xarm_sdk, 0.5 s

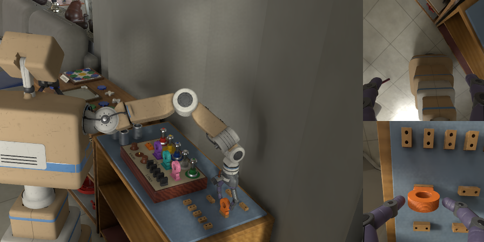R 19 -752 79, 0 0 -100, 84 54 0, 57, tips 0 -37 146, 0 37 146. L 404 69 255, 0 0 -100, 0 -100 0, 126, tips 0 75 146, 0 -74 147. Base. Camera -1255 -582 1079, 89 2 -46, 5 -100 6
right.set_servo_cartesian([19.1, -751.8, 79.3, 179.9, -0.1, 122.7])
right.set_gripper_position(387)
right.move_thumb(0.0, -36.8, 145.7)
right.move_index(0.0, 37.2, 146.4)
left.set_servo_cartesian([403.8, 69.2, 254.6, -179.9, 0.1, 0.0])
left.set_gripper_position(850)
left.move_thumb(0.0, 74.6, 146.0)
left.move_index(0.0, -74.0, 146.6)
base.move(0.0, 0.0, 0.0)

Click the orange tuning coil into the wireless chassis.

right.set_servo_cartesian([19.2, -752.3, 76.2, 180.0, 0.0, 122.7])
right.set_gripper_position(101)
right.move_thumb(0.0, -14.7, 141.4)
right.move_index(0.0, 7.0, 138.6)
left.set_servo_cartesian([403.8, 69.5, 254.5, -179.9, 0.1, 0.0])
base.move(-0.2, -0.1, 0.0)
